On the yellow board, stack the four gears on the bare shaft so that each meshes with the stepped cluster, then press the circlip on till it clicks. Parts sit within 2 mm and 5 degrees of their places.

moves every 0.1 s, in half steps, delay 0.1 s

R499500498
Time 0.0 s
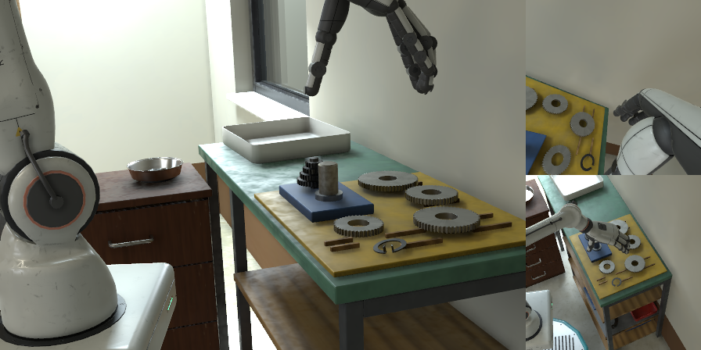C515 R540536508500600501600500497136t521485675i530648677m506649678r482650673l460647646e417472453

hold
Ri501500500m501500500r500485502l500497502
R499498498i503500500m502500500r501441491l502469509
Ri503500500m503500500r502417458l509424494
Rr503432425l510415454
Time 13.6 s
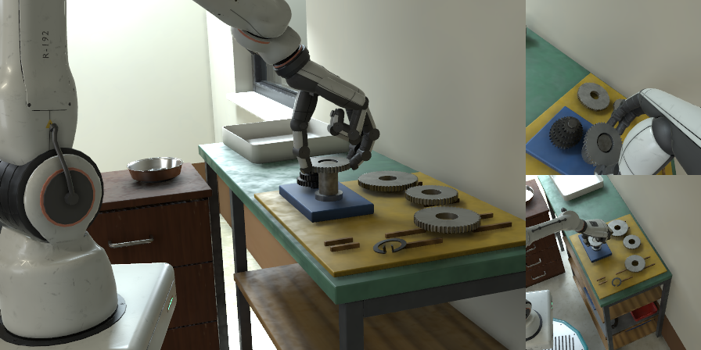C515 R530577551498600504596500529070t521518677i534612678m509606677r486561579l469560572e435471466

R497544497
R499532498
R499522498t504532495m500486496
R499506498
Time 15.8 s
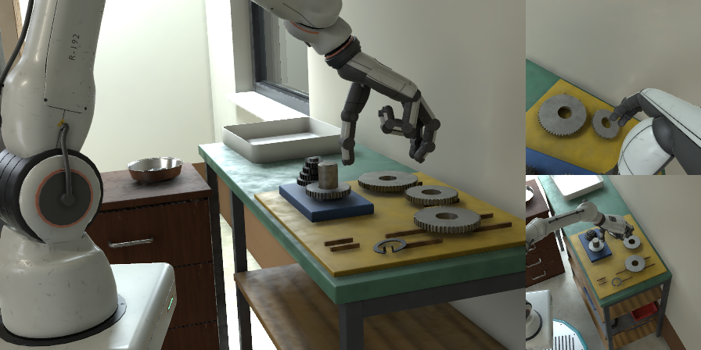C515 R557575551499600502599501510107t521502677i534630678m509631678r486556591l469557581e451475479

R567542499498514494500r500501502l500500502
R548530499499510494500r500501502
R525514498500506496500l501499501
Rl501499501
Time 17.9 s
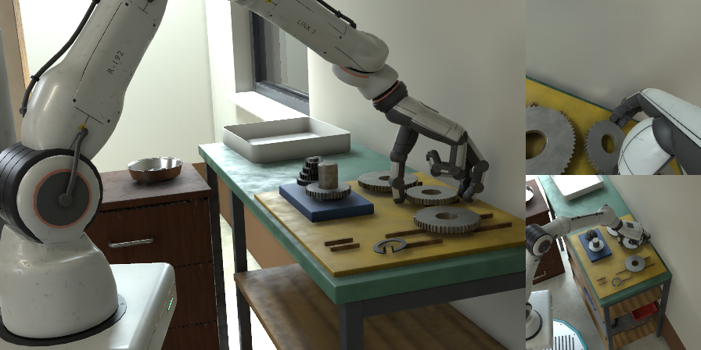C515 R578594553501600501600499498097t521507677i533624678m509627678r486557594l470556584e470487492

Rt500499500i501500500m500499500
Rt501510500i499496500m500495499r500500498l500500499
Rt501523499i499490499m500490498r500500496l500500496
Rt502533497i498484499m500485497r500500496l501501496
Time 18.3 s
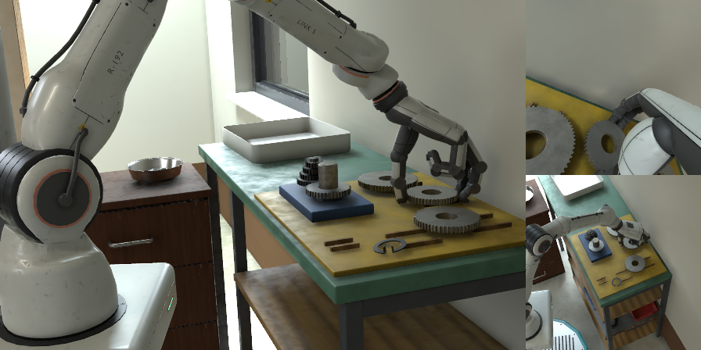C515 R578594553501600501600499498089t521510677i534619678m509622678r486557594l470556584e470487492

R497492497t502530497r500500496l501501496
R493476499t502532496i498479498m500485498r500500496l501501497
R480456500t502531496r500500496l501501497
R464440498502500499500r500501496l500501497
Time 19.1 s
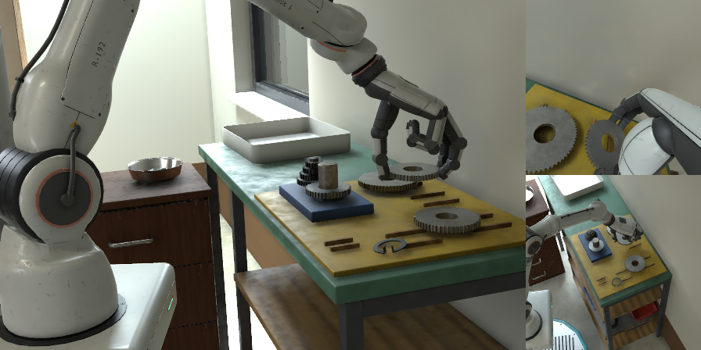C515 R566580553501600502600499497084t521513677i534619678m508618677r486558583l470558575e459480486

R415448495
R407466496r500502499l500500499
R404486495
R409502496
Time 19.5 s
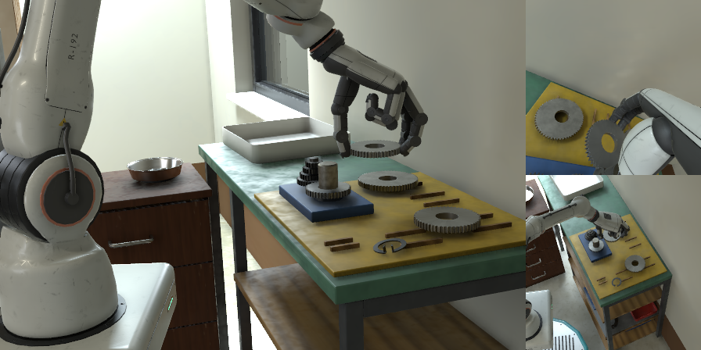C515 R548570552502600502600498497084t521513677i534619678m508618677r486558580l469559573e445474477

R421506495t503532496r499502499
R439504496
R462502497
hold
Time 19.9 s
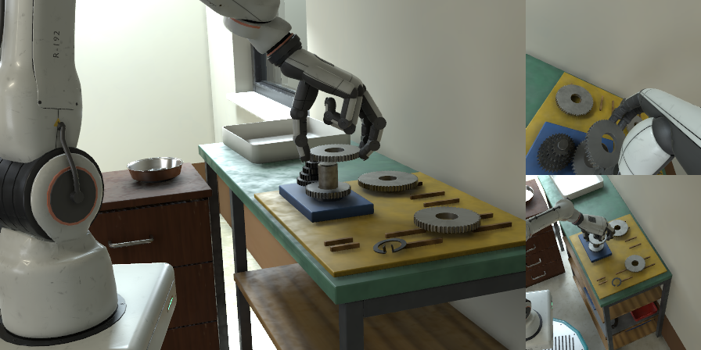C515 R531571552502600502600498497084t521513677i534619678m508618677r485561579l469559572e437471470

hold
hold
hold
R499506498498500501500
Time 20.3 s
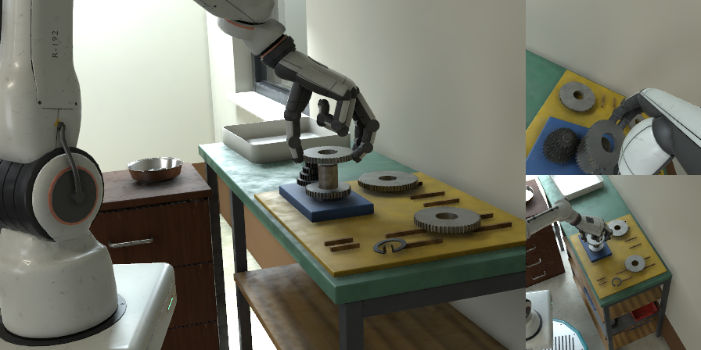C515 R529572552501600501600499497084t522513677i534619678m508618677r485561579l469559572e437471470

R497518499
R498528501
R499532498
R499536498
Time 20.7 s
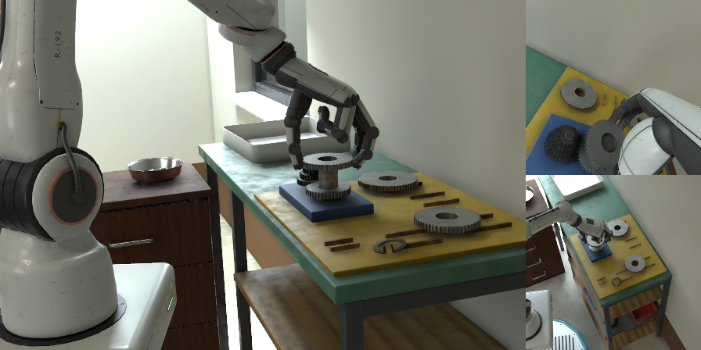C515 R529576552501600500600499497084t522513677i534619678m508618677r485561579l469559572e438472472

R499536498
R499530498
R497520499
R497506499
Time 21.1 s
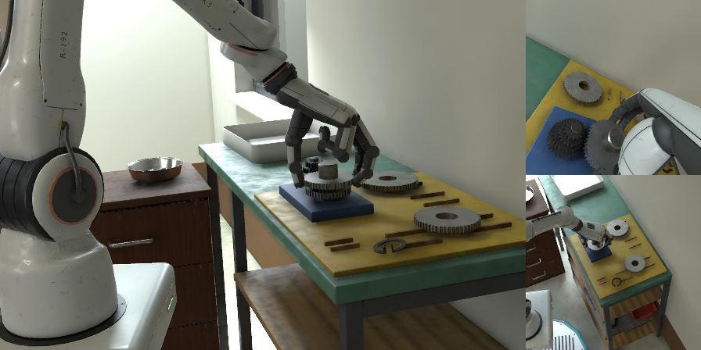C515 R529585552500600500600500497084t522513677i534619678m508618677r485561579l469559572e440472475

R499498498
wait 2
R499498498t500516499i499490499m500493499
Rt499500500i500499500m500499500
R499494498t500499500i500501500m500501500
R498490496t500499500i500502500m500502500
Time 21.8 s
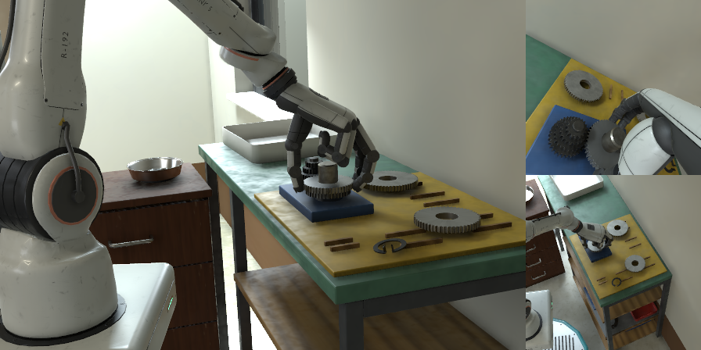C515 R529586552501600500600499497086t521512677i534620678m508618677r485561579l469559572e441473476

R498474496t500499500i500502500m500502500
R504460494t500498500i500503500m500503500
R524458479t500493500i500508500m500509500r500498505l501498504
R546468461t500488500i500512500m500514500
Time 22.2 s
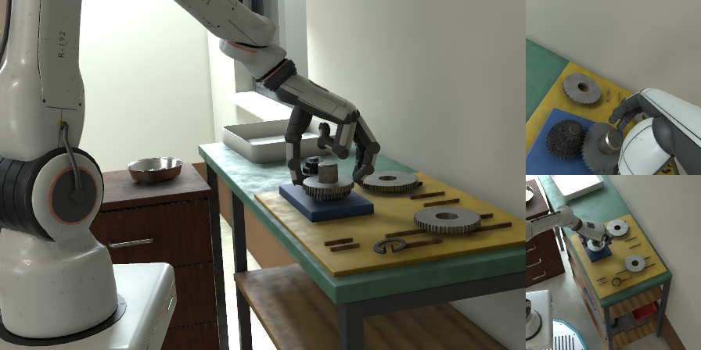C515 R529581552501600501600499497091t521509677i534622678m508621678r485561579l469559572e439472474

R562488447500500500500t500489500i500512500m500513500r501496506l501497508
R570504440r500498507l500499505
R573514436501500497500r500499506l500500504
R575514435r500501505l501500502
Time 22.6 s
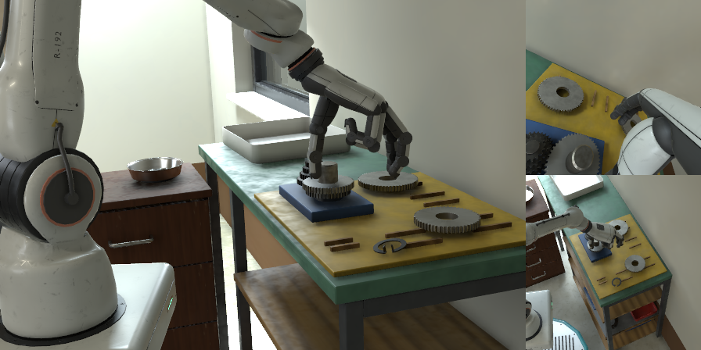C515 R542578541500600500600500498118t521497677i534636678m508636678r486557587l469556580e441472471

R575516435r500500503l501500502
R575516435r500500503l501500502
R571514437l501500502
R563512445
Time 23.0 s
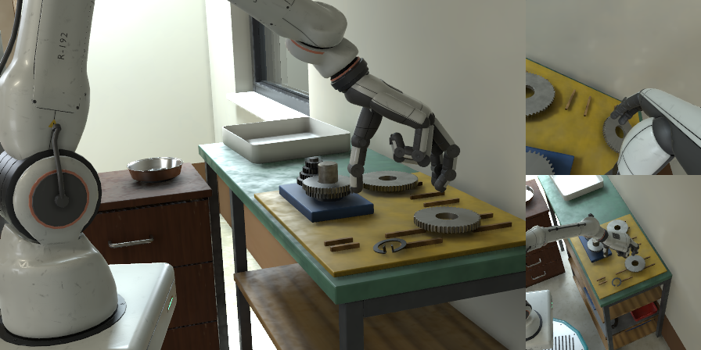C515 R558581527501600501600499498119t521496677i534637678m508636678r486557593l469556583e447473472

R550510455500500496500
R536506467
R518502481
hold
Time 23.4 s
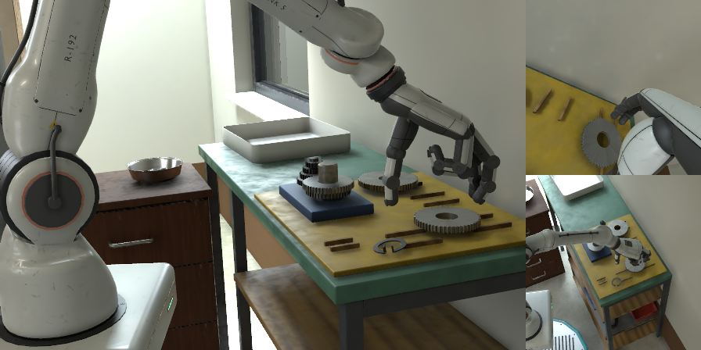C515 R570584518502600501600498498119t521496677i534637678m508636678r486557594l470556584e453475472

R499498498499502498500
hold
hold
R509514505
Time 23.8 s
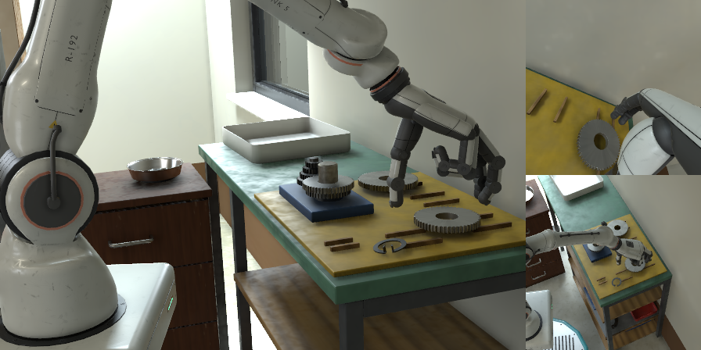C515 R571584517502600501600498497119t521496677i534637678m508636678r486557594l470556584e454475472

R517526510501500497500
R517532510
R511528506
R505526502
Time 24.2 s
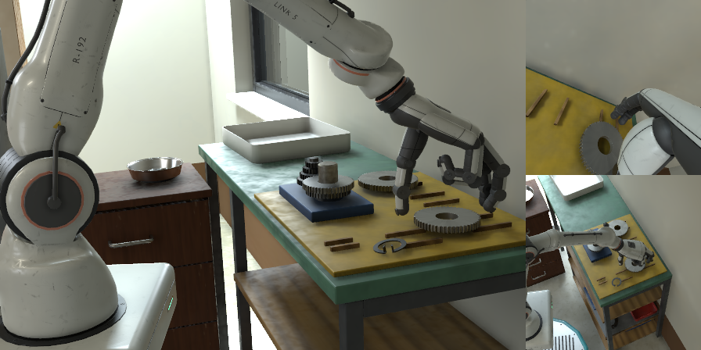C515 R574589519503600501600497497119t521496677i534637678m508636678r486557594l470556584e458476474

R502522499
R499512498
Rm501501501
Rm501502501
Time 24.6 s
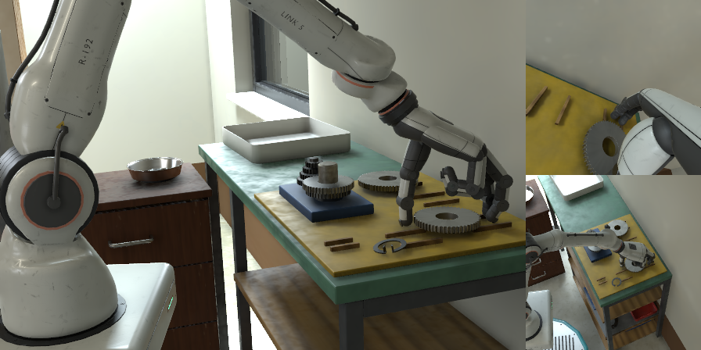C515 R576593520504600501600496497118t521496677i534637678m508635677r486557594l470556584e461478476

hold
Rt500502500i499497500m501497501
Rt500508500i499491500m500491501
Rt500511500i500488500m500488500
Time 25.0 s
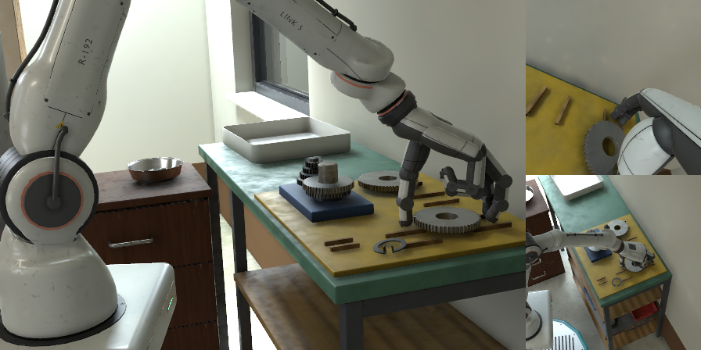C515 R576593519505600501600495497117t521497677i534636678m509635678r486557594l470556584e460478476

Rt500511500i500488500m500488500
Rt500499500i500497500m500496500
Rt500510501i500497501m500496500r500500498l500500499
Rt501523500i499492500m500490499r500500496l500500496
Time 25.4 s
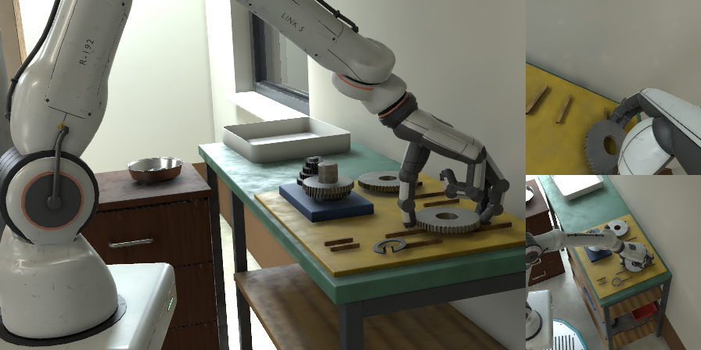C515 R575594519504600501600496497100t521504677i534625678m509625678r486557594l470556584e461478476

Rt502534499i499487500m500486498r500500496l501500496
Rr500500496l501501496
Rt501533498i499485500m500483498r500500496l501501497
Rr500501496l501501497
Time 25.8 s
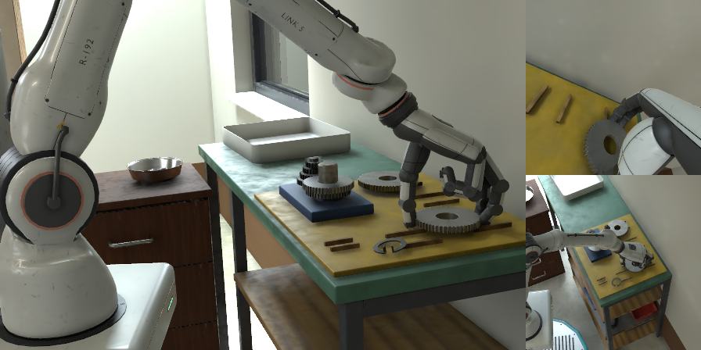C515 R575594519503600501600497497097t522506677i534624678m509625678r486557589l470556580e461478476

Rr500501496l500501497
Rr500501496l500501497
R497496499
R494482501r499501496l500501497
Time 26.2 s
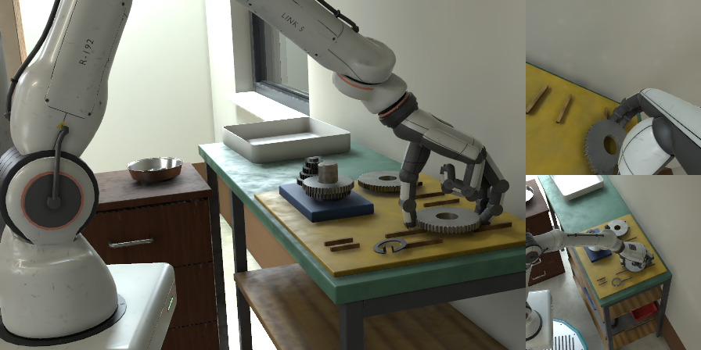C515 R575594519503600501600497497097t521506677i534624678m509625678r486558584l470558576e461478476

R488464507
R470450522
R448444535r500502499
R431446547
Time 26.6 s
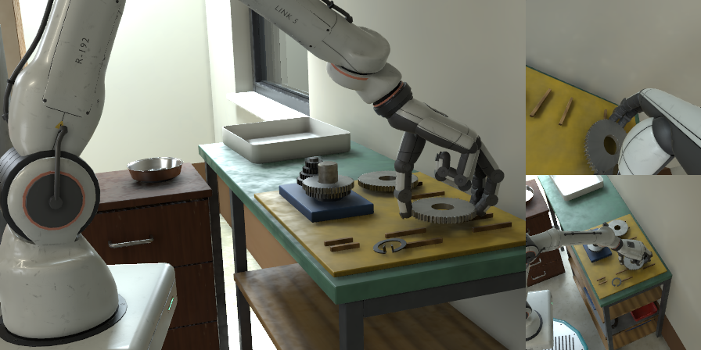C515 R572589522504600501600496497097t521506677i534624678m509625678r486558581l469559573e457476475

R425446554
R422450555r499502499
R422450555
R420454556
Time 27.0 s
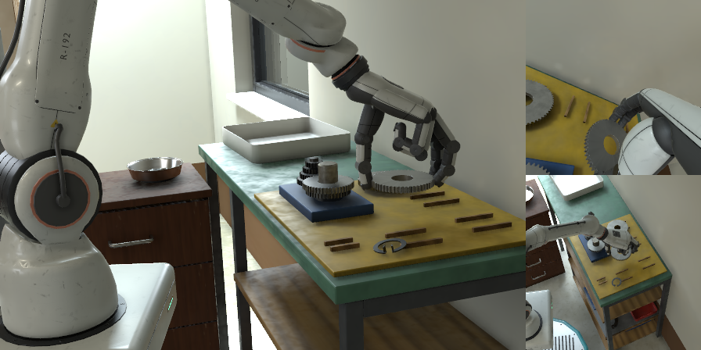C515 R557578533504600501600496497097t521506677i534624678m509625678r486560580l469559573e446473472

R417462560
R420474558
R423486555
R436494545
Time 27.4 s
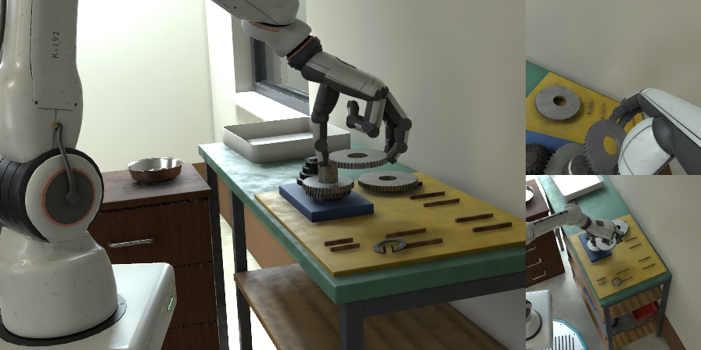C515 R539571546505600501600496497097t521506677i534624678m509625678r485561580l469559573e438472470

R454496531
R476496515
hold
hold
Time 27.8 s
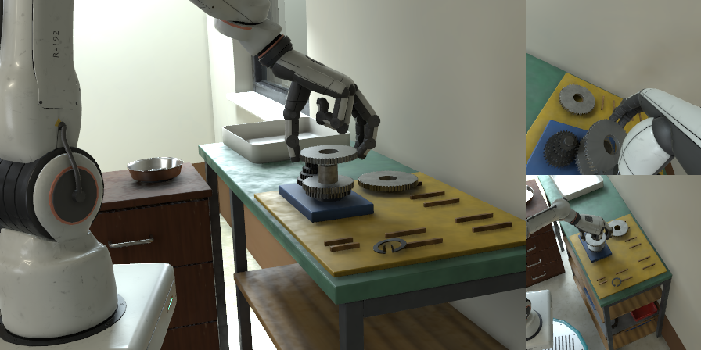C515 R529571553504600501600496497097t521506677i534624678m509625678r485561580l469559573e437471471

hold
R500508500
R498522501
R497534499499500503500
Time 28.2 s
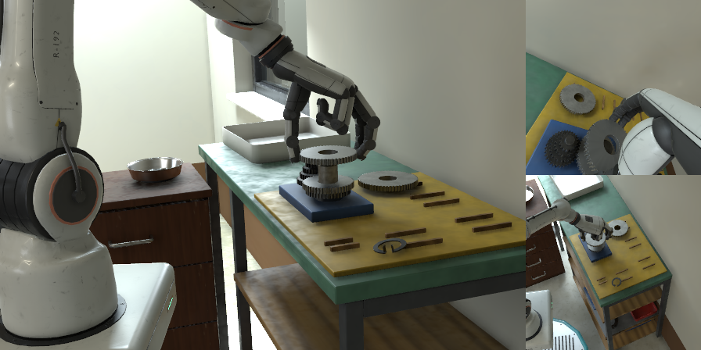C515 R529572553503600501600497497097t521506677i534624678m509625678r485561580l469559573e437472471

R497538499
R499534498
R499522498
R498508496
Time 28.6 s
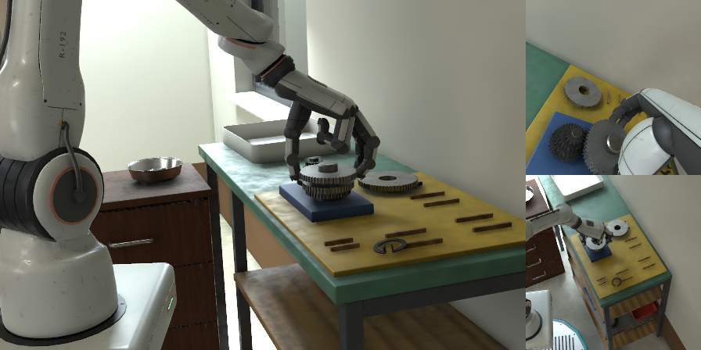C515 R529581554502600501600498497097t521506677i534624678m509625678r485561580l469559573e440472475

hold
hold
hold
R499500498500500500500t501516500i499492500m500491499
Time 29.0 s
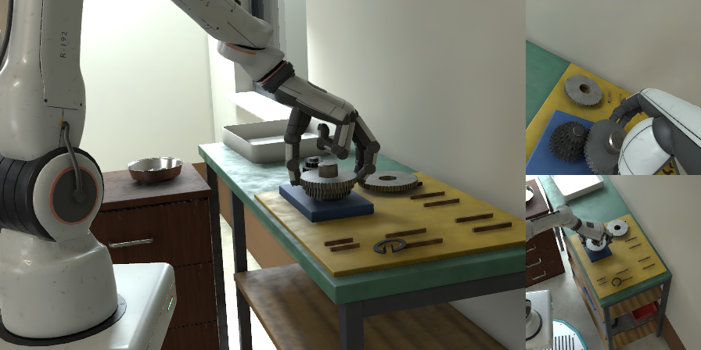C515 R529583553502600501600498497097t521506677i534624678m509625678r485561580l469559573e440472475

R499498498t501500500i500500501m500499500
R497494499t500499500i500501500m500501500
R499490498t500499500i500502500m500502500
R503478501t500499500i500502500m500502500
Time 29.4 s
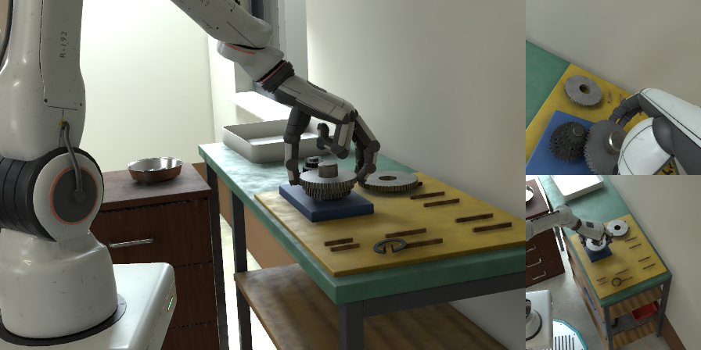C515 R529582553503600501600497497101t522504677i534626679m509627678r485561580l469559573e440472475

R508464508t500498500i500503500m500503500
R527460523500502500500t500491500i500509500m500509500r500497504l500499502
R546466541500504500500t500486500i500514500m500514500r501496505l501497508
R560478555501506502500t500490500i500512500m500512500r500497509l500499506
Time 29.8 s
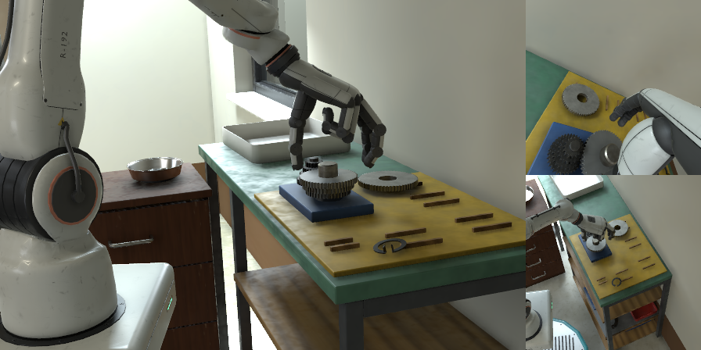C515 R533575557503600501600497496115t521497677i534633679m509634678r485559582l469558574e440473476

R567488560501506502500i499506499r500499507l501499503
R570502561500506500500r500500506l501500502
R566518559502506499500l501500502
R557536552502506499500r500500503l500500502
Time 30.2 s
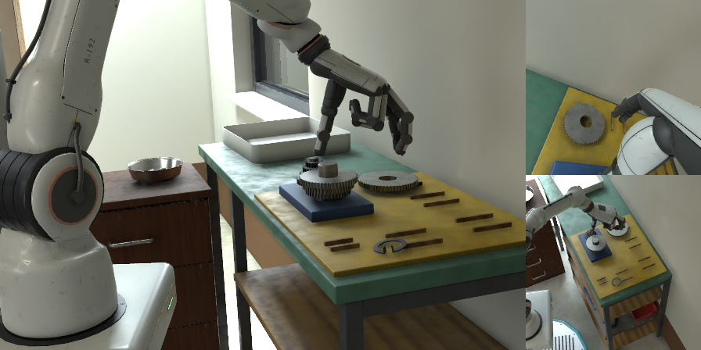C515 R548574571501600500600499491131t521490677i533642678m509643678r486557591l469557580e452478489

R546546541502506499500r500500503l500500502
R535544531r500500502l500500502
R523532518503504497500l501500502
R510516509
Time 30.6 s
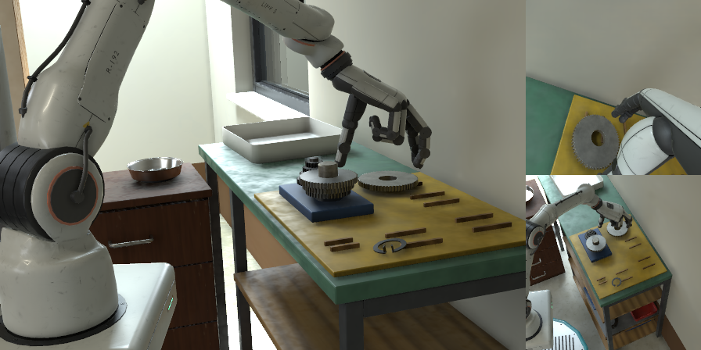C515 R557583580500600500599501488131t521490677i533642678m509643678r486557594l469557583e462487501

Rl501499501
hold
Rl500499501
hold
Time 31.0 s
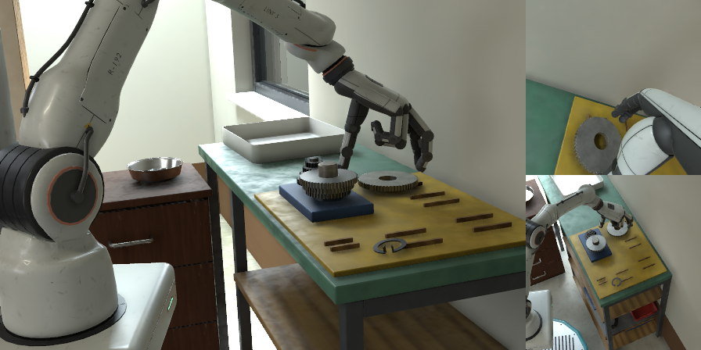C515 R558585580501600501599499487131t521490677i533642678m509643678r486557594l470556584e463489503

hold
hold
hold
R497496499
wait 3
R502504499500506500500
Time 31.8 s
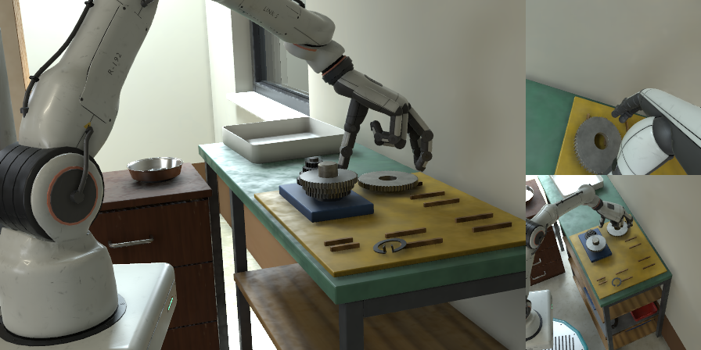C515 R558585581501600501599499487131t521490677i533642678m509643678r486557594l469555585e463489503

R504508500500512500500
R508512503500516500500
R511510504500518500500
R508512503500518500500
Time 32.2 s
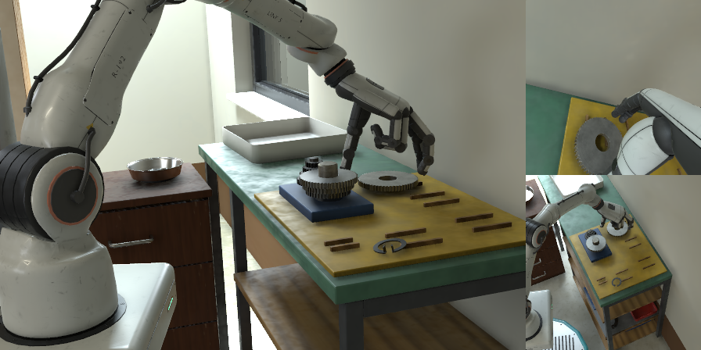C515 R560587581501600501597500477131t521490677i533642678m509643678r486557594l469555585e464491505

R505514502502518499500
R504516500500512500500
R504516500
R502518499
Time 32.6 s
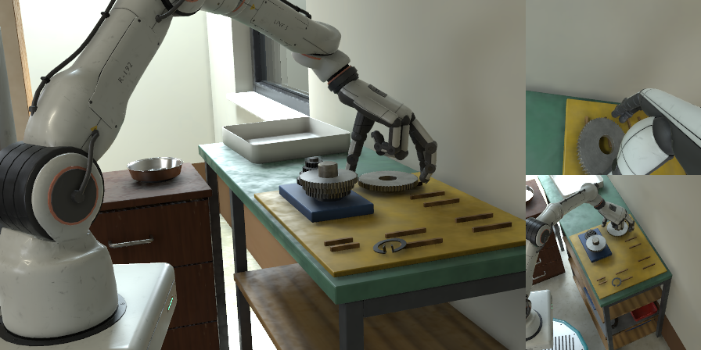C515 R561590582500600501594500467131t521490677i533642678m509643678r486557594l469555585e467496509

R499518498
R497512499
hold
hold
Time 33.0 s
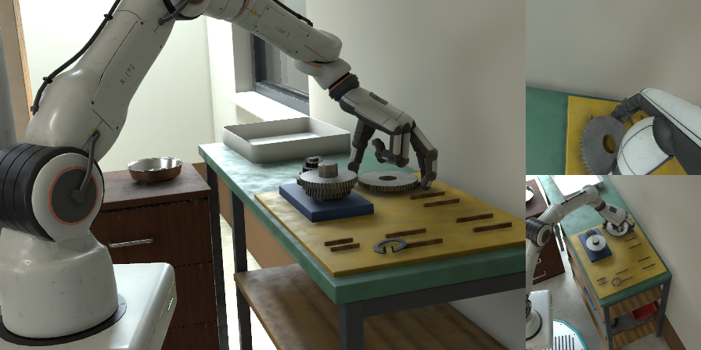C515 R562594582501600501594500467131t521490677i533642678m508643678r486557594l469555585e468497510

R499498498
Rt500501500i500497500m501498500
Rt500507500i500491500m501492500
Rt500510500i500488500m500489500
Rt500510499i500488500m500488500
Rt500509499i501500500m500488500
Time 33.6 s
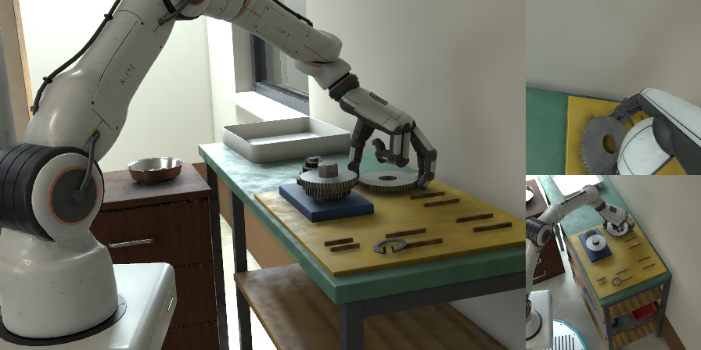C515 R562594582501600501594500467114t521498677i533633678m509635678r486557594l469555585e468497511

Rt500504501i500497501m500499500
Rt500516502i499490501m500495500r500500496l501501497
Rt501528502i499483501m500489500l501501496
R497496497t501532500i499481500m500486499r500500496
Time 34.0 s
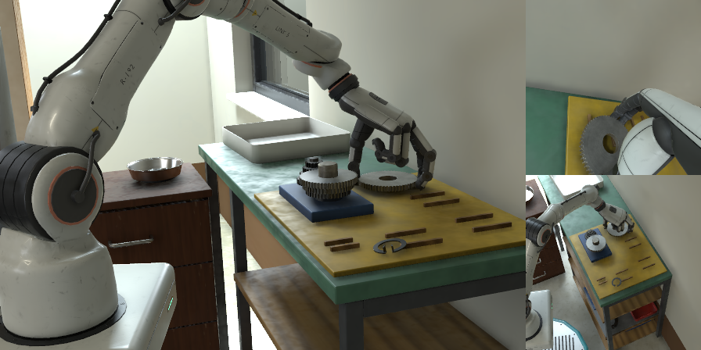C515 R562594582501600501594500467110t521500677i533632678m509632678r486557592l470556583e468497511

R496480495t502532500i499480501m500485499r500500496l501501496
R490462491r500500496
R475440478r500501496l501501497
R460424463r500501496l500501497
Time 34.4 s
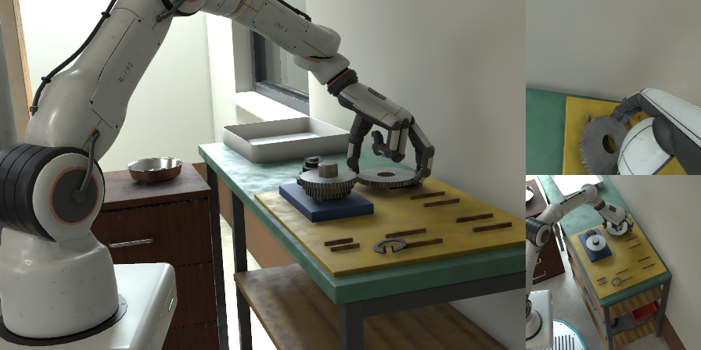C515 R560590581500600501594500467109t522501677i534631678m509631678r486557587l470557578e467496509

R449422452
R441426445i498481500r499501496l500501497
R432438438
R428452433r500501497l500501497
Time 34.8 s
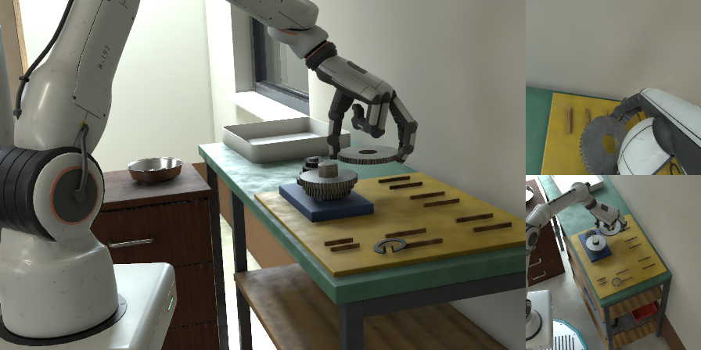C515 R548575570501600502594499467109t522501677i534631678m509631678r486558582l470559574e457484498

R425472432
R428486433r500502498
R440494445
R460496463
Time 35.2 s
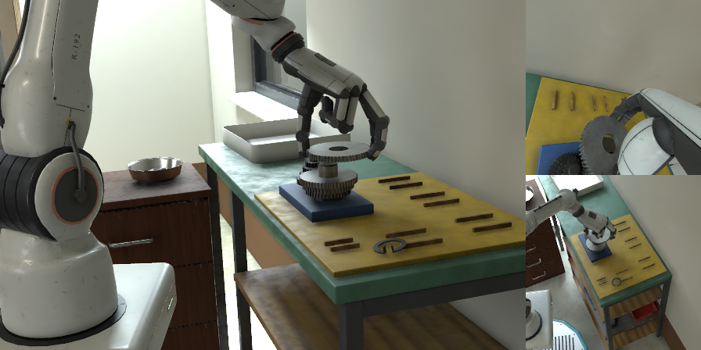C515 R533572556501600502594499467109t522501677i534631678m509631678r486560580l469559572e445475482

R479494481
R492494492
R499494498499500503500
hold
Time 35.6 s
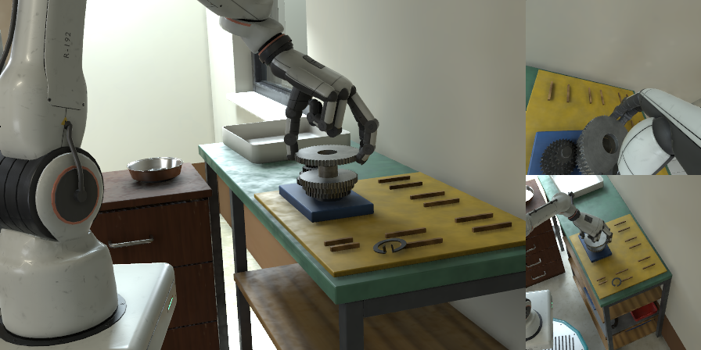C515 R529572552501600502594500467109t522501677i534631678m509631678r486560579l469559572e441473477

hold
R499504498
R497516499
R497524499
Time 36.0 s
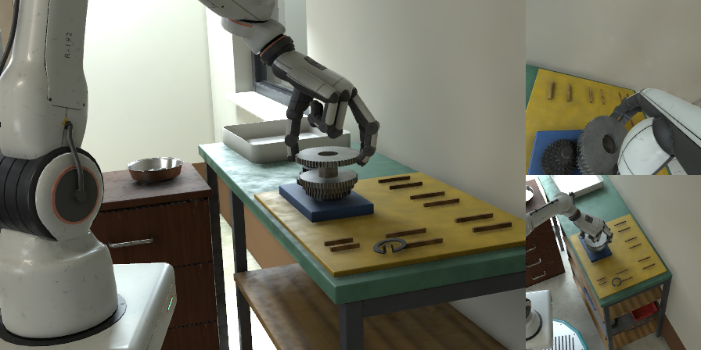C515 R529574552500600501594500467109t522501677i534631678m509631678r486560579l469559572e441473478

R497522499
R499518498
R499514498
hold
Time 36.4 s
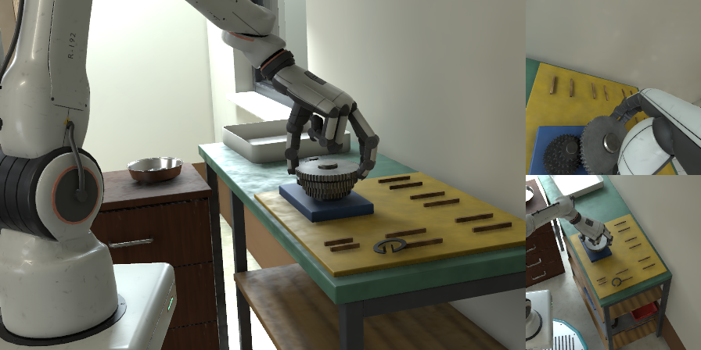C515 R529580553500600501594500467109t522501677i534631678m509631678r486560579l469559572e443474480

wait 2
R499498498t501524501i498486501m500490500r499501500
Rt500508501i499495501m500496500r500501500
R499494498t500499500i500501500m500501500r501500500
R499490498t500499500i500501500m500501500r500499500
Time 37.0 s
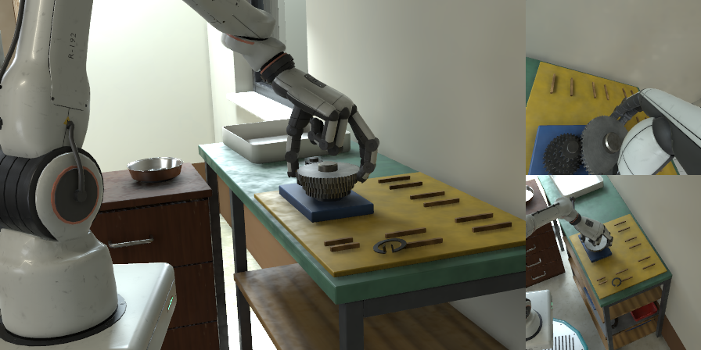C515 R529580553500600501594500467111t522500677i534632678m509631678r486561580l469559572e443474480

R497476499t500499500i500502500m500502500
R497464499t500499500i500502500m500502500
R499460498t500495500i500507500m500507500r500500502l500499502
R499464498t500491500i500509500m500510500r500499503
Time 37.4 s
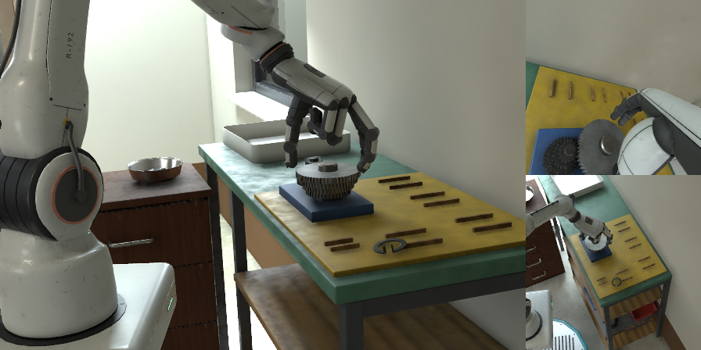C515 R529575553500600502594500467116t522498677i534635678m509634678r486560580l469559572e442473479

R498478496t500493500i500507500r500498508l501497507
Rr500499506l501498505
R499498498r500499504l501497505
Rr500500503l501498504
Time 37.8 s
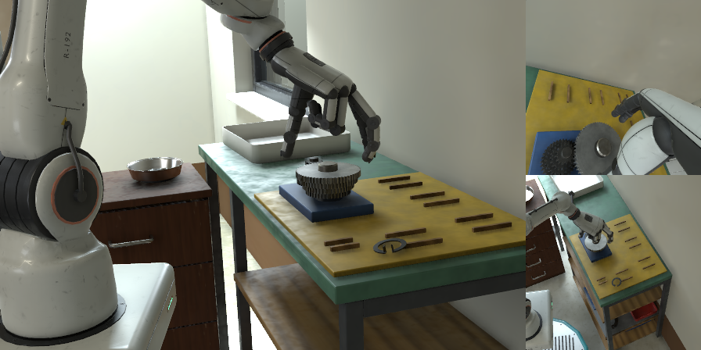C515 R529571553500600501594500467133t521490677i534644678m509643678r486558587l469556579e441473478

Rl500500502
Rt500499500i498501500m499491499r500500503
Rt500498499i494502499m498459490r500500503l500502501
Rt500496499i491504499m498429461
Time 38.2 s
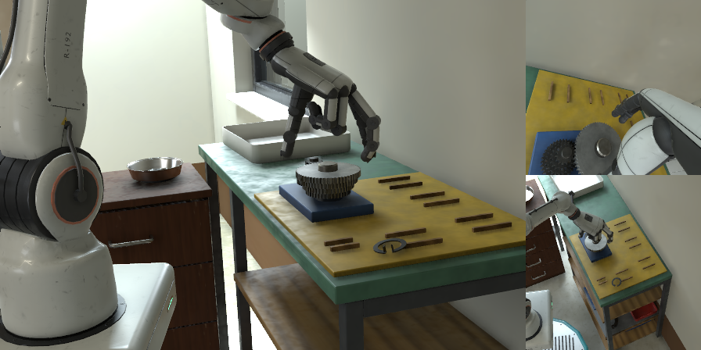C515 R529571553500600501594500467130t521489677i533645678m508636677r486557591l469556581e441473478

Rt500496499i491504498m501436440r500500503l501500503
Ri494503499m497466449
Ri494506498m499488472
Ri498501500m501497490
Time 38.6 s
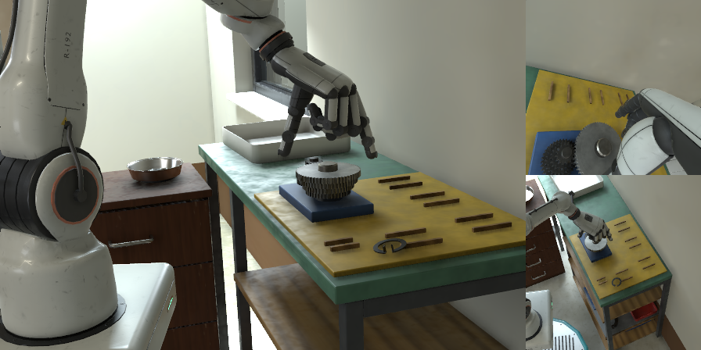C515 R529571553500600501594500467100t521485675i523649676m508563616r486557594l470556584e441473478

Rm501499492
R501500497500502500500t500502501i498498501
R501502491t500508502i499493502
R504504483500504500500t500512502i500487502
